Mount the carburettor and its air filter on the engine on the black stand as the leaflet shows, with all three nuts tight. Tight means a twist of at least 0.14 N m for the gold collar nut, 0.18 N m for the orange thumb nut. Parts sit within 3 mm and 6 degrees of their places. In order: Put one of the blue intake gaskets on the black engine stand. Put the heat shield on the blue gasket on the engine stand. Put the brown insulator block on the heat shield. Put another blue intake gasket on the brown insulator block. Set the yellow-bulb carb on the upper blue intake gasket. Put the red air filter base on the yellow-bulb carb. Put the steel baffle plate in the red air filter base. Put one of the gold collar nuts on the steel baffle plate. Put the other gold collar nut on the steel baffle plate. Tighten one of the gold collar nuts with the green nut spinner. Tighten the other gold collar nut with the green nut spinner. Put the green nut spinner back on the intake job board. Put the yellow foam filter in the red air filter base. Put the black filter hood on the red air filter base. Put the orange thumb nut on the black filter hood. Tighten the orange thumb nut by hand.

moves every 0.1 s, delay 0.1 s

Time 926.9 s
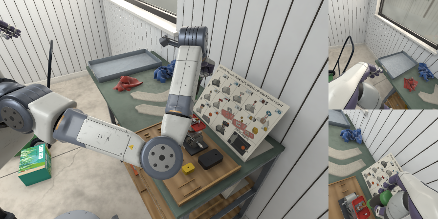C539 R529595408500600500548500588027t515524624i524566626m506566626r490540561l479540555e498595324 L323574482576564508519489402096t515512623i521394624m504394625r487393622l472396602e237589412

R500500501499565500500
R499500501499564500500t500512497i499495499m500494498l500500498
R500500499499550500500t500505499i500498499m500497499r500500501l500499500
R501500499500529499500t500499500i500501500m500501500l500500501
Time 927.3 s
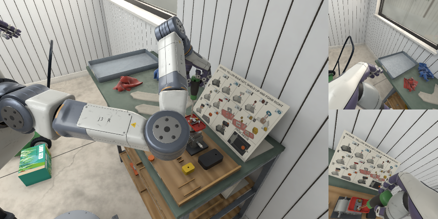C539 R529595409499600500600501509027t515524624i524566625m506566626r490541558l478541553e502576328 L323574482576564508519490402096t515512623i521394624m504394625r487393622l472396602e237589413

R501500499500495500500t500497500i500503500m500503500r500499501
R500500500500463501500t500496500i500505500m500505500
R500500500500443501500t500496500i500506500m500507500r500500502l500500502e494572483
R501501500500437500500t500499500i500504500m500505500r500500502
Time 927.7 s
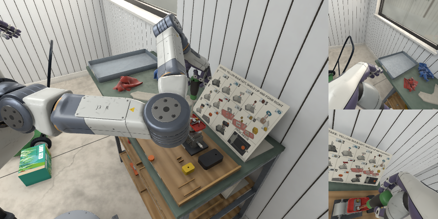C539 R529594408499600500600501506033t515521624i524569625m506569626r490540559l478541554e502574328 L323574482576564508519489402096t515512623i521394624m504394625r487393622l472396602e237589413

R501501500500435499500r500501504l501498503
R500500501501434500500m500500499r500500504l501498503
R499499501501434500500r499501503l501499503
R499500500501434500500r500500502l500500502
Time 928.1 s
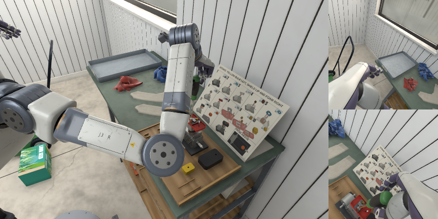C539 R529595409499600499560501580039t515520624i524573625m506574625r491540563l479539557e499595325 L323574482576564508519489402096t515512623i521394624m504394625r487393622l472396602e237590413

R500500500501435500500r500500502
R500500500500435500500l500500501
R500500500500437500500
R500500498500442500500e505414509
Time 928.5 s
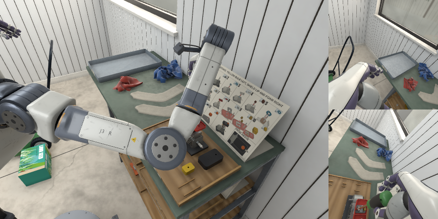C539 R529595409499600500488500599038t515520624i524573625m506574625r490540565l479539559e501588328 L323574482576564508519490402096t515512623i521394624m504394625r487393622l472396602e237590413

R500499498501451500500t500509500i500491500m500491500
R499499500501466500500t500503500i500499500m500499500
R499499502501481500500i500498500m500499500
R500500501500492500500t500502500i500499500m500499500
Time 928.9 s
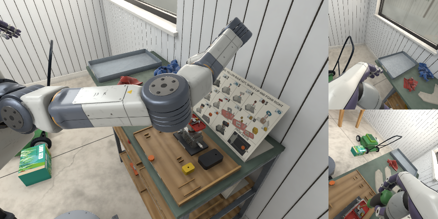C539 R528594408500600500422500562030t515524625i524569625m506569625r490540566l479539560e502559334 L323574482576564508519490402096t515512623i521394624m504394625r487393622l472396602e237590413

Rt501508498i499495499m500495499r500500499l500500499
Rt501513497i499493498m500493498r500500497l501500497
Rt501514496i499492498m500494498
Rt501513497r500500497l501500497
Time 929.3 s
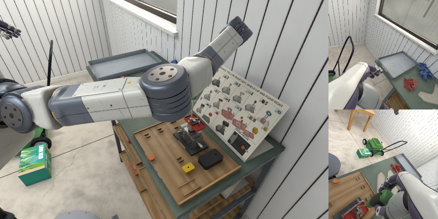C539 R529594409500600500417500556027t515526624i524568625m506568625r490540565l479539558e501556336 L323574482576564508519490402096t515512623i521394624m504394625r487393622l472396602e237590413

Rr500500497
R500500499500508500500l500500498
R500501499499526500500r500500497l500500498e503543478
R500501499500544500500
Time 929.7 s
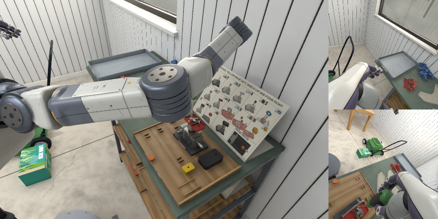C539 R528594409500600500418500557027t515526624i524568625m506568624r491540561l479539555e502557335 L323574482576564508519489402096t515512623i521394624m504394625r487393622l472396602e237590413

R501500500500556500500r500501497l500501498e497584479
R501500501501563500500
R502500501500566500500
R500500501500566500500r499501498l500501499
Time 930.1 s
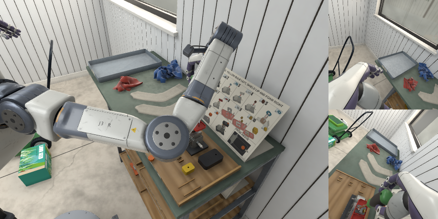C539 R529595408500600500474500597026t514526624i524568625m506568624r491541558l479540553e501586327 L324573482576564508519490402096t515512623i521394624m504394625r487393622l472396602e237590413

R500500500499566500500e495512491
R500500500499565499500
R500500500499565499500r500502499l500501499
R500500501500566499500
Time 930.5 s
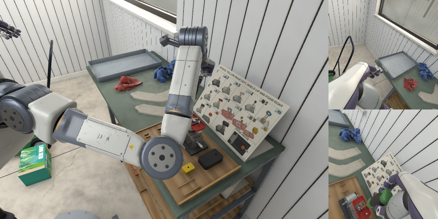C539 R529595408499600500558501581026t514526624i524568625m506568624r490542556l478541552e499594324 L323574482576564508519489402096t515512623i521394624m504394625r487393622l472396602e237590413

R500500501500565500500
R500500500499563500500t502510498i499494499m500496499
R500500499499548500500t501504500i500498500m500498500
R500500499499526499500t500499500i500501500m500501500r500499500
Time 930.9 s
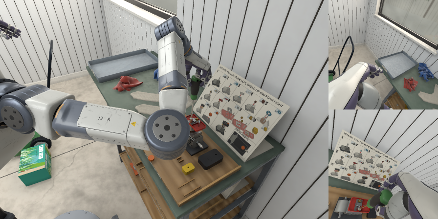C539 R529595409499600501600501507027t514526624i524568625m506568624r490543556l478542551e502575328 L323574482576564508519490402096t515512623i521394624m504394625r487393622l472396602e237590413

R500500499500491500500t500497500i500503500m500503500
R501500500500461501500t500497500i500504500m500504500
R501501500500442501500e493573481
R501501500500437500500t500498500r500499502l500498502
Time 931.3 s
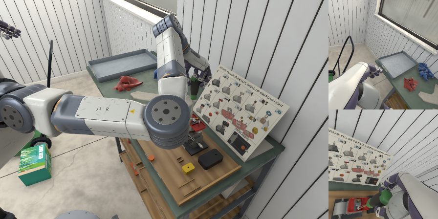C539 R529594409499600500600501508033t514523624i524571625m506571625r490542556l478542551e502575328 L323574482576564508519489402096t515512623i521394624m504394625r487393622l472396602e237590413

R500501500500435499500t501498500m500501500r500499506l500499503
R499500501501434500500r500499506l501497504
R499500501501435500500i500501500r500499503l501499505
R500500500500435500500r500500502e503491503
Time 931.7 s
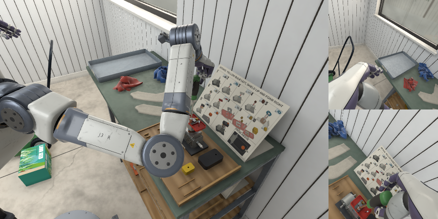C539 R529595409499600499559501581036t515521624i524572625m506573625r490541561l478540554e499595325 L323574482576564508519490402096t515512623i521394624m504394625r487393622l472396602e237589412

R500500499500435499500r500500502l500500503
R500500499500434500500
R500499500501438500500r500500502l500500502
R500499499500444500500r500500502
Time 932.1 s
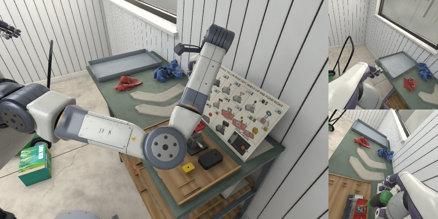C539 R528595409500600499474501597037t515521624i524573625m506573625r490541563l478539558e501587327 L323574482576564508519490402096t515512623i521394624m504394625r487393622l472396602e237590413

R500499499501453500500t500505500i500495500m500491500r500500502e500420519
R500499500501467500500
R499501501500489501500t500505500i500495500m500495500e500489511
R500501500499519500500t500499500i500495500m500501500
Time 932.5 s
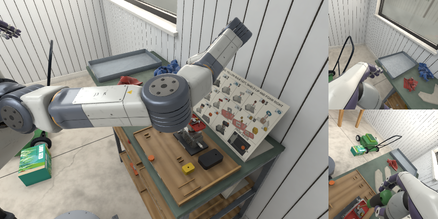C539 R529595408500600500422500562030t515524624i524570625m506567625r490541566l478539560e502559334 L323574482576564508519490402096t515512623i521394624m504394625r487393622l472396602e237590413

R501502499500544500500t500501500i500497500m500499500
R501500500501558500500t501507499m500496499l501500499e496586478
R501500501501564500500t501514497i499497499m500494498r500500497l501500497
R501500500499566500500t502517496i499495498m500493497
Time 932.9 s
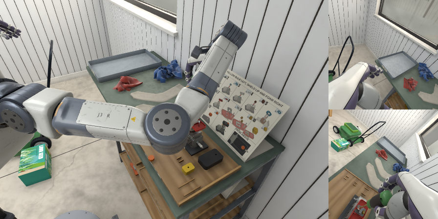C539 R528595408500600500455500589028t515523625i524567626m506566625r490541566l479539559e502580328 L323574482576564508519490402096t515512623i521394624m504394625r487393622l472396602e237590413

R499500501500567499500t502515496i499494498r500500497l500500497
R500500501500566499500i499492498m500492497r500500497l500500498
R500499500500566499500l500500498
R500499500500565500500r500500497l501501498
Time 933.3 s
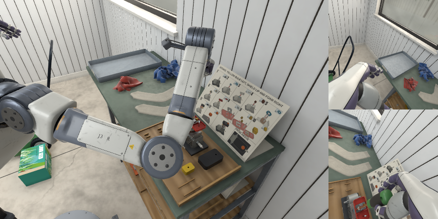C539 R529595409499600500542500591026t515526624i524567625m506566625r490540562l479539556e498595324 L323574482576564508519489402096t515512623i521394624m504394625r487393622l472396602e237590413

R500500500500565500500
R500500501499565500500r500501497l500501498
R499499500499561500500t501511498i499494499m499494499r500500498
R500499499499546499500t500504500i500498500m500498500r500500501l500499500
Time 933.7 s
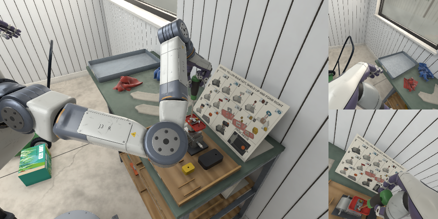C539 R529595408499600501596501527026t515525624i525567625m507566625r491541559l479540553e501583326 L323574482576564508519490402096t515512623i521394624m504394625r487393622l472396602e237590413

R500499499500523499500t500499500i500501500m500501500l500500501
R501500500500488500500t500497500i500503500m501503500
R500500500500459501500t500496499i500505499m500505499l500500501e497557485
R500501500500441501500i500504500
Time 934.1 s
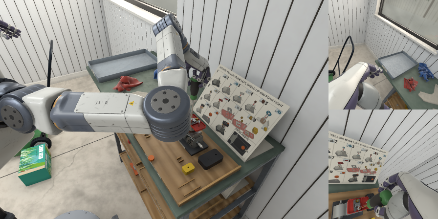C539 R529595408500600500600500492030t515523625i525569626m507567626r491541560l479540554e502569330 L323574482576564508519489402096t515512623i521394624m504394625r487393622l472396602e237590413

R501500499500436500500m500504500r500500502l500500502
R500501500500435499500i499501500r500499504l500500502e490544493
R500500501500435499500r500500504
R499500501500434499500t500500501l500500502
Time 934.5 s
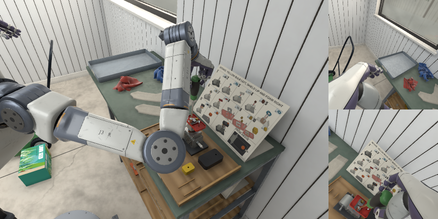C539 R529595408499600500581501559037t515520624i525573625m507572625r491541561l478540555e499593325 L323574482576564508519490402096t515512623i521394624m504394625r487393622l472396602e237589412

R500500500501435500500r499500502
R500500500501435500500l500500502
R500500500500435500500r500500502
R499499500500438500500r500500501
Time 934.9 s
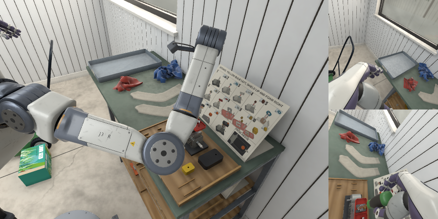C539 R529595409500600500494500600038t515520625i524573625m507573625r490540565l478540558e500592327 L323574482576564508519490402096t515512623i521394624m504394625r487393622l472396602e237590413

R500500498500443501500l500499501e504412512
R500499498501454501500t500506500i500490500m500495500l501499501
R500499500501469500500
R499500502501483500500t500506500i500495500m500495500
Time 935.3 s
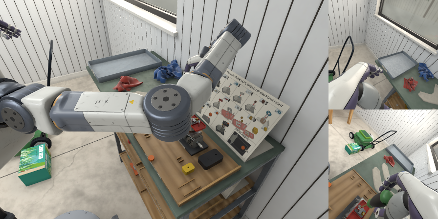C539 R529595408500600499431500573037t515520625i524573625m507573625r490540566l478540559e502562332 L323574482576564508519489402096t515512623i521394624m504394625r487393622l472396602e237589412

Rt500501500m500495500
Rt500504499i499498500m499499500
Rt501509498i499494499m499498499r500500498l500500499
R500500499t501515496i499491498m499496498r500500497l500500497
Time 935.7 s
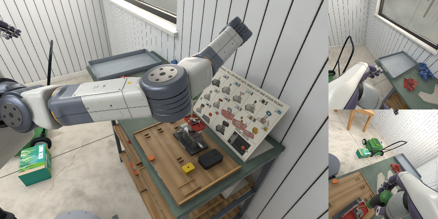C539 R528595409500600501417499556027t515524625i524566626m507566625r490540566l479539559e502556336 L323574482576564508519489402096t515512623i521394624m504394625r487393622l472396602e237589412

R500500499499503500500r500500497
R500501500499520500500t501515496i499490497m500494498r500500497l501501497e502532482
R500501500499539500500r500500497
R501501500501554500500i498490497r500500497l501501498e499586475
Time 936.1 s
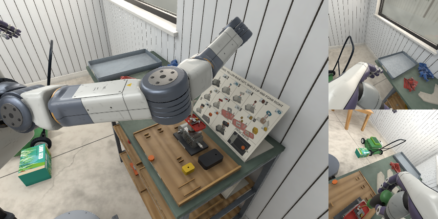C539 R528595409500600499422500563024t514527624i524566626m506565625r490540563l479540556e502560333 L323574482576564508519489402096t515512623i521394624m504394625r487393622l472396602e237589412

R502500500501561499500r500500497l500500498
R502500500500565499500
R500500501500566500500t503514496r500501497l500500498
R500500501500566500500
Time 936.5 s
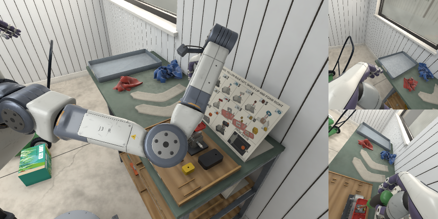C539 R529595408500600500478500598024t514526624i524565625m506565625r490540560l479540554e500590326 L324573481576564508519490402096t515512623i521394624m504394625r487393622l472396602e237590413

R500500500500565500500
R500500499499565500500r500501499l500501499
R500500500499565500500
R500500501499565500500
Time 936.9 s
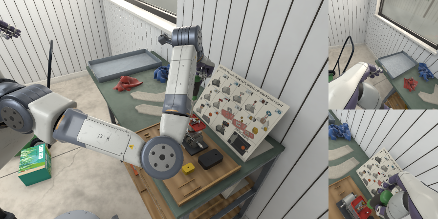C539 R529595408499600501562500578024t514526624i524565625m506565625r490541557l479540552e499593324 L323574482576564508519490402096t515512623i521394624m504394625r487393622l472396602e237590413

R500500501499565500500t503514497m500496499
R500500499500553499500t501507499i499496499m500498499
R501499499500534499500t500499500i500501500m500501500
R501500499500502500500t500498500i500503500m500502500
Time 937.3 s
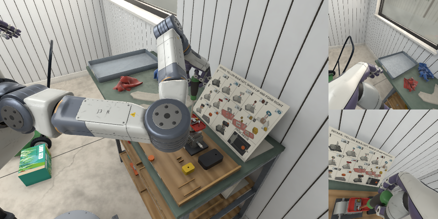C539 R529595408500600500600500496024t514526624i524565625m506565625r490541557l478541551e502571329 L323574482576564508519489402096t515512623i521394624m504394625r487393622l472396602e237590413

R501500500500469501500t500496500i500504500m500504500
R500500500500445501500t500495500i500507500m500506500r500499502l500499501e494571481
R500500500500436500500t501497500i500505500r500499504l501497503
R500501499500435499500m500504500l500498505
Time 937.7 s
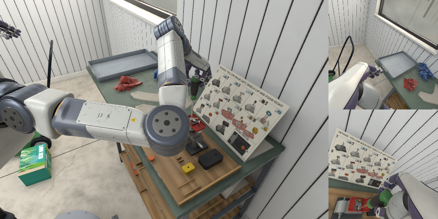C539 R529595409499600500598501522033t514522624i524570626m506570625r490541557l478541552e502581327 L323574482576564508519489402096t515512623i521394624m504394625r487393622l472396602e237590413

R500501501500435500500r500500506
R500500501500435500500l500500503
R500499501501434500500r500500504
R500500500501434500500l501500502e506480504
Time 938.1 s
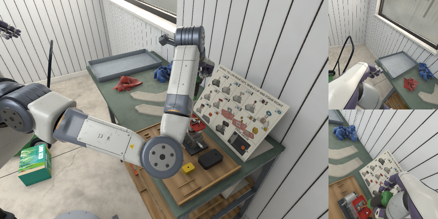C539 R529595409499600499546501589038t515520624i524573625m506573625r490540564l478539557e498595325 L323574482576564508519489402096t515512623i521394624m504394625r487393622l472396602e237589412

R500500500501434500500
R500500499500438500500l500500502
R499499499500442500500
R500499498500449500500t500505500i500495500m500495500e502418519
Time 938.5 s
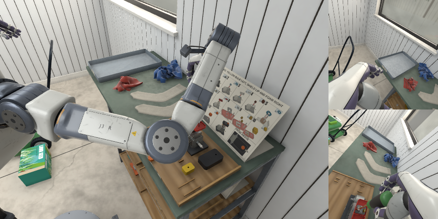C539 R529595409499600500470500596038t515520624i524573625m506573625r490540566l479539558e502582328 L323574482576564508519490402096t515512623i521394624m504394625r487393622l472396602e237590413

R500499500501462500500m500490500
R499500501501480500500t500505500i500495500m500494501
R500501500500510500500t500504500i500495500m500496500
R501501499500538500500t500501500i500499500m500499500
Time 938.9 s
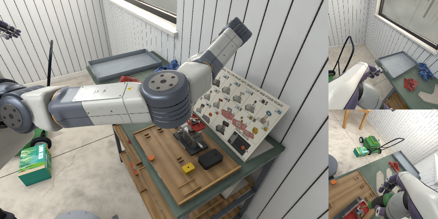C539 R528595409500600500420500560029t515524624i524568625m506567626r490540566l478539560e502559334 L323574482576564508519489402096t515512623i521394624m504394625r487393622l472396602e237590413

R501501500500556500500t500505498i499498499m500496498r500500499l500500499e498586477
R501501501501563500500t501511498i499497499m500494498r500500497l501500497
R502501500500565500500t501514496i499495498m500493497
R500500501500566500500t501513497i500496499r500500497l501501497
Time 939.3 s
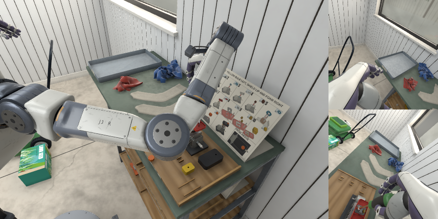C539 R529595408500600500470500595025t515526624i523565625m506567625r490540564l479539558e501585327 L324573481576564508519490402096t515512623i521394624m504394625r487393622l472396602e237589413

R499500501499565500500i500497499m500491497r500500497l501501497
R500500500500565500500m499489497
R500500500500566499500i500498500r499500497l500500498e504481498
R500500500500566499500l500500498
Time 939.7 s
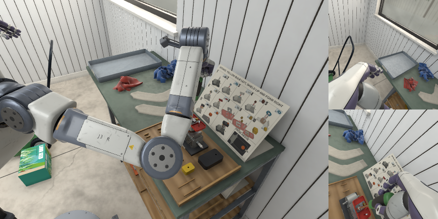C539 R529595408499600500555501584021t516528624i523561624m506567625r491540561l479540555e498595324 L323574482576564508519489402096t515512623i521394624m504394625r487393622l472396602e237589412

R500500500499565500500t500512497r500501497l500500498
R500500501500564500500t500511498m500490497
R500500500500552500500t500505499m500496499r500500499
R501500499500533500500t501500500i500501500m499500500r500499502l500500501
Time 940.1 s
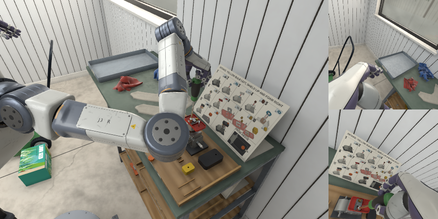C539 R529595408499600500599500512021t515527624i523560624m506567626r490541558l479540552e502577327 L323574482576564508519490402096t515512623i521394624m504394625r487393622l472396602e237589412

R501500499500499501500t502498500i500504500m499502500
R501500499500466501500t501495500i500506501m500505500
R500500500500444500500t500493500i500509501m501506500r500500502l500500502e494572483
R500501500500437500500t500496500i501508501l501499503
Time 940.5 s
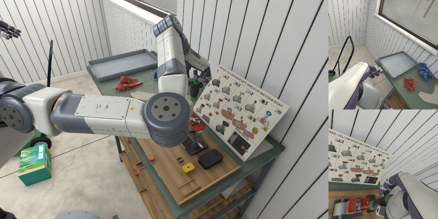C539 R529595409500600500600500495024t516526624i523562624m505568626r490540559l479540553e502574328 L323574482576564508519489402096t515512623i521394624m504394625r487393622l472396602e237589412

R500501500500435499500t500498500i501506500r500500502l501498503
R500500501501435500500i500504500r500500502l500499503
R500500501501435499500r500500502l500500502
R500499500501435500500r500500502
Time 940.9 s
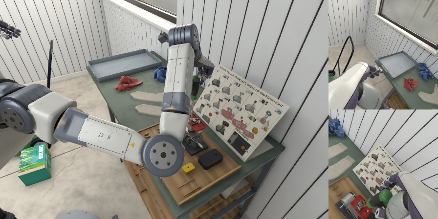C539 R529595409499600499562501579037t515521624i524572625m506574626r491540562l479538557e499595325 L323574482576564508519490402096t515512623i521394624m504394625r487393622l472396602e237590413

R500500500500435500500r500500502l500500501
R500500500500435500500r500500502l500500501
R499500500500437500500
R499500499501441500500r499501502l500501501
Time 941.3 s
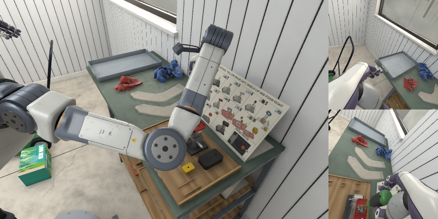C539 R529595409500600499490501599038t515521624i523573625m506574626r491540564l479538558e501588328 L323574482576564508519490402096t515512623i521394624m504394625r487393622l472396602e237590413

R500499498501450500500t500508500i500493500m500494499e501412518
R501498499501466500500t500510500i500490500r500500501
R499500501500479500500t500504500i500494500m500494499
R500501501500491500500t500498500i500502500m500495500
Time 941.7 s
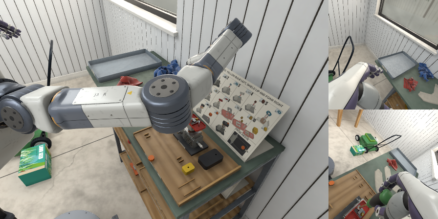C539 R529595408500600500425500566031t515524624i523570625m506570625r490540566l478539559e502559333 L323574482576564508519490402096t515512623i521394624m504394625r487393622l472396602e237590413

Rt499503499i500498500m500500501
Rt499511498i500496499m500499499r500500498l501500499
R500500499t500514497i499493499m500498498r500500497l501500497
Rm500496498r500500497
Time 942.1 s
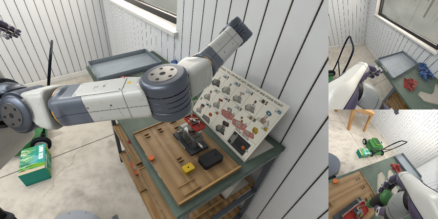C539 R529595409500600500417500556028t516525624i524568626m506568626r490540566l479539559e501556336 L323574482576564508519490402096t515512623i521394624m504394625r487393622l472396602e237590413

Rt500512497m500495498r500500497l501500497
R500500500500506500500t500516496i499490498m500493498r500500497
R500501499500524500500t501522493i499487496m500490496r500500497l500500498e504541480
R500501499500543500500r500500497l500500498
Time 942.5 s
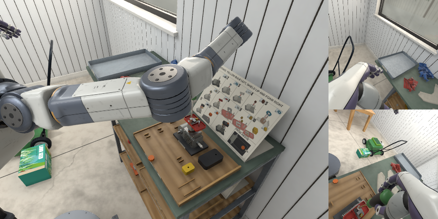C539 R529595409500600500419500558027t515526624i524568626m506568625r490540562l480539556e502557335 L323574482576564508519489402096t515512623i521394624m504394625r487393622l472396602e237590413

R501500500500555500500t503523493m499489497r500500497l500500498e497589479
R501500501501554500500t504524492m499489496l500501498
R501500501500540500500t507524492m499488496r500501498l500501498
R500499502500524500500t509524492
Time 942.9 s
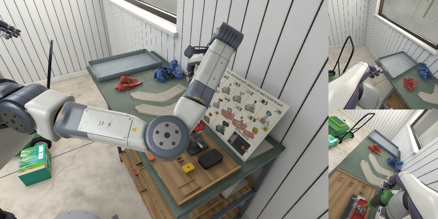C539 R529595408500600500469500595025t510527624i524566625m506568625r491540559l479540553e501586327 L324573481576564508519490402096t515512623i521394624m504394625r487393622l472396602e237590413

Rt511524492l500501499
R501500500500504500500m499487495r499501499
hold
Rt512524492r499501499l500501499
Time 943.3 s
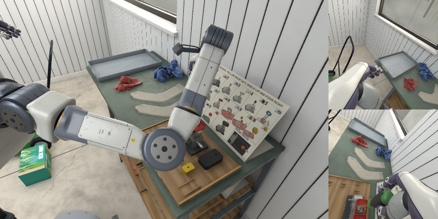C539 R529595409500600500490500599025t510527624i525566625m507568625r490541557l479541551e500591327 L323574482576564508519489402096t515512623i521394624m504394625r487393622l472396602e237590413

hold
R500500501500511500500
R500500500500528500500t512525492i497489497r500502499
R500500500500531500500e496511494
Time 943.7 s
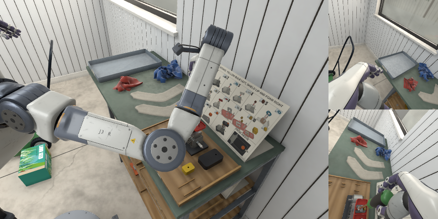C539 R529595409500600500493500600025t511527624i525566625m507568625r490542556l478542551e500592326 L323574482576564508519489402096t515512623i521394624m504394625r487393622l472396602e237590413

R500499500500519499500
hold
Rt514525492
hold
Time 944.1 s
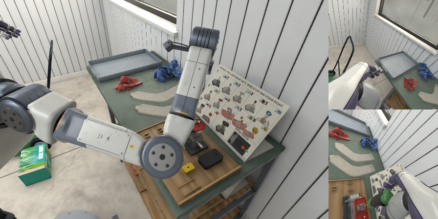C539 R529595408500600500521500598025t511527624i524566625m507568625r490543556l478542550e499595325 L323574482576564508519490402096t515512623i521394624m504394625r487393622l472396602e237590413

R501500500500506500500
R500500500500523500500
R500500500500536500500t515525491
R500500500500529500500
